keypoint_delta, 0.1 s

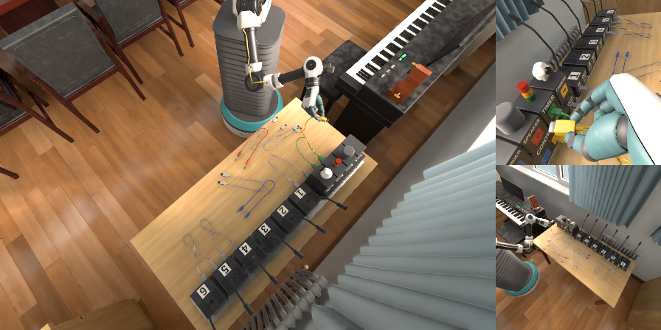R 331 938 583, 57 65 -51, -67 0 -74, 4, tips 14 35 125, 17 62 126, 6 45 62, -10 42 56, -22 42 51. Base. Camera 1199, 0 94 35, 100 0 0

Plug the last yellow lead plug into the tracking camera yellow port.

R473511462479502478482502489t503523491i502477491m500499501r500500500l501499501 B500500500
